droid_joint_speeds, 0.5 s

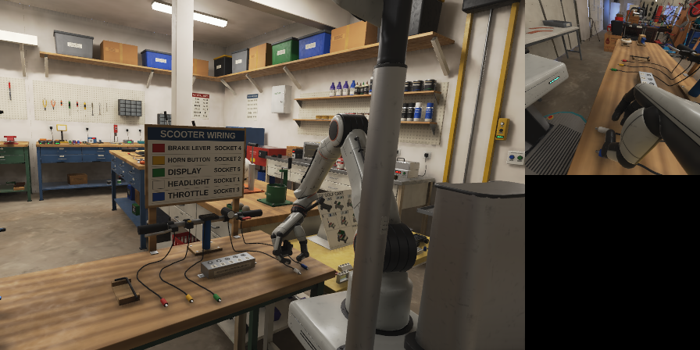R joints 10 34 102 -122 -96 101, 451 21 29, -47 -6 -88, -6 100 -4, 11, tips 24 43 155, 25 90 157, 9 62 105, -14 57 94, -30 55 85. Torso joints 512. Camera -478 556 522, 91 -38 -16, -38 -92 5

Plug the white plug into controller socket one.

[0.01, 0.04, 0.10, -0.03, 0.15, -0.13, 0.92, 0.000, 0.000, 0.000, 0.000, 0.000, 0.000, 0.000, 0.000, 0.000, 0.000, 0.000, 0.000, 0.000, 0.000, 0.000, 0.000]
